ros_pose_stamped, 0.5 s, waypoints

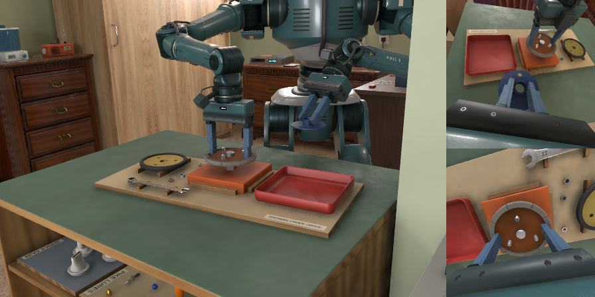R 528 -252 83, 0 0 -100, -41 -91 0, 82. L 432 -63 137, 49 -51 -70, -72 -69 0, 27. Base. Camera 1516 -156 396, -95 -11 -30, -10 99 -4
right_pose: {position: {x: 0.5285, y: -0.2525, z: 0.0831}, orientation: {x: -0.977, y: 0.211, z: -0.001, w: 0.001}}
right_gripper: {position: 0.0823}
left_pose: {position: {x: 0.4319, y: -0.0633, z: 0.1370}, orientation: {x: 0.848, y: -0.364, z: 0.356, w: 0.150}}
left_gripper: {position: 0.0270}
base: {forward: 0.0000, left: 0.0000, turn_left: 0.000}

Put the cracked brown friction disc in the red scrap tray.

right_pose: {position: {x: 0.5285, y: -0.2522, z: 0.0968}, orientation: {x: -0.977, y: 0.212, z: -0.001, w: 0.003}}
right_gripper: {position: 0.0857}
left_pose: {position: {x: 0.4320, y: -0.0635, z: 0.1372}, orientation: {x: 0.848, y: -0.364, z: 0.356, w: 0.150}}
left_gripper: {position: 0.0004}
